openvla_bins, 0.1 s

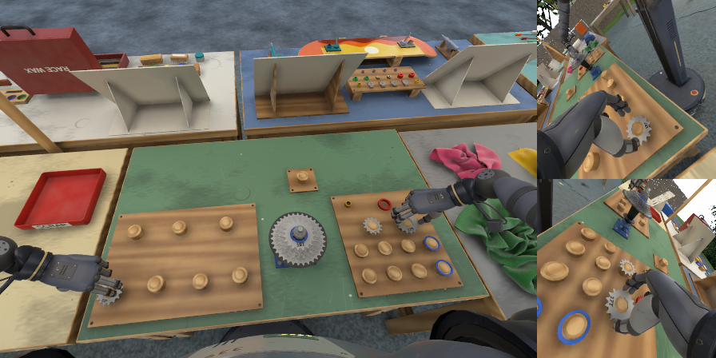R 432 126 740, -3 57 82, -100 -8 1, 59, tips 15 10 125, 23 84 125, 6 84 125, -10 40 66, -21 39 59. L -419 274 604, 4 57 82, -100 -4 7, 51, tips 15 -14 124, 24 -80 126, 7 -80 125, -9 -40 66, -21 -39 59. Base. Head -5 55. Camera 720, 0 -57 -82

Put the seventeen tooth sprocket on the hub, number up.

128 128 128 128 128 128 156 128 128 128 128 128 128 128 128 128 128 128 128 128 128 128 128 128 128 128 128 128 135 128 128 128 128 128 128 128 128 128 128 128 128 128 128 128 128 128 128 128 128
